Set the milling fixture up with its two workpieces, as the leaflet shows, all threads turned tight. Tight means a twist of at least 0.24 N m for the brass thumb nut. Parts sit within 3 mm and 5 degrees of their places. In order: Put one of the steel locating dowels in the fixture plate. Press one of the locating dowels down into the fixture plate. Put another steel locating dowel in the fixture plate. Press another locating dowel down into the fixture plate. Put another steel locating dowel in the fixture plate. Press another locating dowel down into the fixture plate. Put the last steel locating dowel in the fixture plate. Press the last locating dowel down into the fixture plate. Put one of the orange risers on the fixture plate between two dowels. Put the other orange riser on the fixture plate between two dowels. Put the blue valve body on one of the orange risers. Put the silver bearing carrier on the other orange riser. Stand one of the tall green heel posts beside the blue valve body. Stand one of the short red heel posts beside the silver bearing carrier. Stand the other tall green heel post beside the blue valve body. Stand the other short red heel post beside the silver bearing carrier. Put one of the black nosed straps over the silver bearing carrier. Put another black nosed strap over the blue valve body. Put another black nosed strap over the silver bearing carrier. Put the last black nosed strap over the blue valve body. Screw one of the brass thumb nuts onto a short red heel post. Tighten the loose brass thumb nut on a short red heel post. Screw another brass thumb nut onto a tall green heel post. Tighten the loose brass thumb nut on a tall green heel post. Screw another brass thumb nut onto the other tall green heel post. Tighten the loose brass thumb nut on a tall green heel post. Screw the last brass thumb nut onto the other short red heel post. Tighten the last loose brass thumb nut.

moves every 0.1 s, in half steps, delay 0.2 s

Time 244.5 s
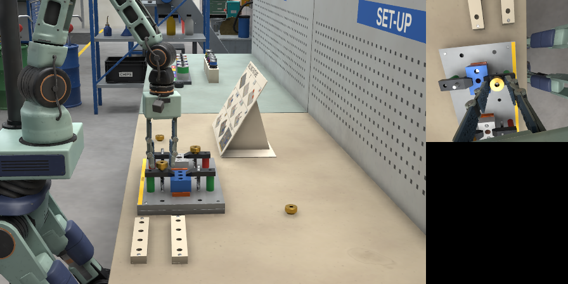C516 R468618628499600500406499466041e412481637

R500500500500392500500
R500500500500390500500
R500500500500390500500
R500500500501392502500
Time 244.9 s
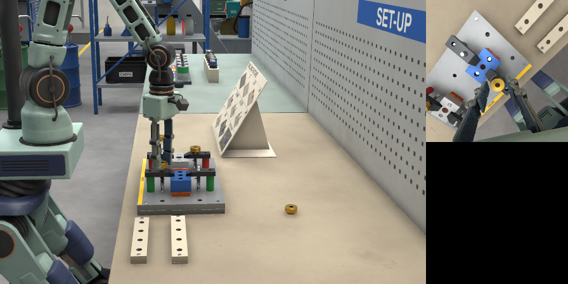C516 R468618628500600500462500408041e412481634

R500500500501392502500
R500500500502390499500
R500498500502390499500
R500498500500390500500
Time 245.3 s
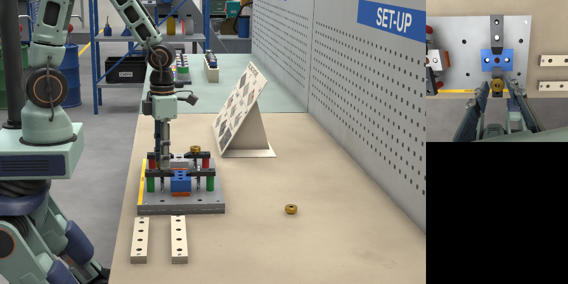C516 R468619628499600500542500409041e413481632

R500500500500394500500
R500502500502392499500
R500500500502390499500
R500500500500392500500
